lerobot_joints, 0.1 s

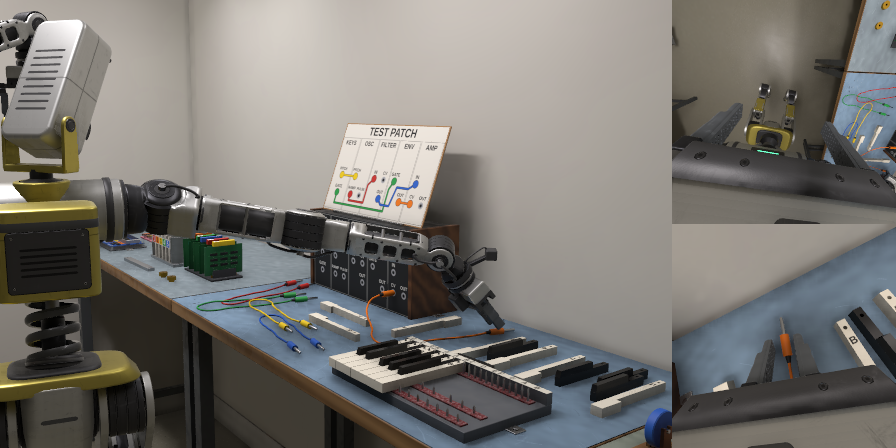R joints 126 108 51 12 -63 -44 -33, -165 -897 33, -5 -65 -76, -100 8 0, 27. L joints 154 2 -111 60 153 -110 57, 341 -4 464, 0 0 -100, 0 -100 0, 110. Torso joints 390. Base. Camera -1471 34 495, 91 -39 -16, -39 -92 0
{"right_j1.pos": 125.6, "right_j2.pos": 108.3, "right_j3.pos": 51.4, "right_j4.pos": 11.6, "right_j5.pos": -62.7, "right_j6.pos": -44.5, "right_j7.pos": -32.5, "right_grip.pos": 25, "left_j1.pos": 153.6, "left_j2.pos": 1.9, "left_j3.pos": -111.0, "left_j4.pos": 59.5, "left_j5.pos": 153.0, "left_j6.pos": -109.8, "left_j7.pos": 56.9, "left_grip.pos": 100, "t1.pos": 390.4, "forward.pos": 0.0, "left.pos": 0.0, "turn_left.pos": 0.0}

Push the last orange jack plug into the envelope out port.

{"right_j1.pos": 135.8, "right_j2.pos": 103.9, "right_j3.pos": 51.8, "right_j4.pos": 22.3, "right_j5.pos": -64.3, "right_j6.pos": -42.5, "right_j7.pos": -43.0, "right_grip.pos": 25, "left_j1.pos": 153.5, "left_j2.pos": 1.8, "left_j3.pos": -111.0, "left_j4.pos": 59.5, "left_j5.pos": 153.0, "left_j6.pos": -109.8, "left_j7.pos": 56.9, "left_grip.pos": 100, "t1.pos": 390.4, "forward.pos": 0.0, "left.pos": 0.0, "turn_left.pos": 0.0}
